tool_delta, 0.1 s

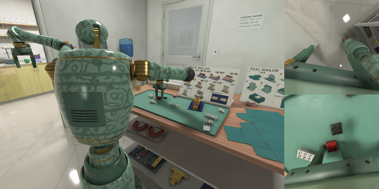R 141 425 1095, 1 100 0, 70 -1 -71, 48. L -814 118 950, 0 100 0, 100 0 -7, 110. Base. Camera 453, -1 34 94, 100 2 0

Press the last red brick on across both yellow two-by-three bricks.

R500501504500500500500 L500500500 B500500500
